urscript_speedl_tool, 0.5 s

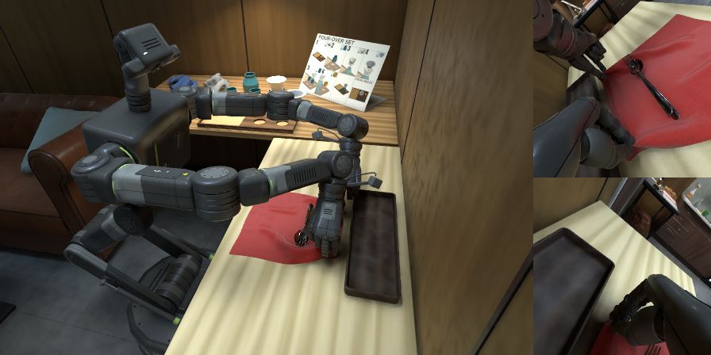R 119 662 578, 0 100 0, -29 0 -96, 0, tips 15 39 125, 25 49 125, 5 50 125, -10 41 57, -22 41 52. L 176 662 771, 0 100 -1, 28 1 96, 0, tips 14 -37 125, 24 -47 124, 8 -48 126, -10 -40 60, -21 -40 54. Base. Camera 696, -4 59 81, 100 7 0

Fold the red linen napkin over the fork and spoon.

speedl(in_tool([-0.015, 0.000, -0.017, 0.01, 0.22, 0.00]), a=5) # right
rq_move(255) # right
set_thumb([0.000, 0.000, 0.000]) # right
set_index([0.000, 0.000, 0.000]) # right
set_middle([0.000, 0.000, 0.000]) # right
set_ring([-0.001, 0.002, -0.001]) # right
set_little([-0.001, 0.001, -0.003]) # right
speedl(in_tool([0.015, 0.001, -0.016, -0.01, -0.21, 0.00]), a=5) # left
rq_move(255) # left
set_thumb([0.000, 0.000, 0.000]) # left
set_index([0.000, 0.000, 0.000]) # left
set_middle([0.000, 0.000, 0.000]) # left
set_ring([0.000, -0.002, -0.005]) # left
set_little([-0.001, -0.003, -0.004]) # left
set_base([0.000, 0.000, 0.000])
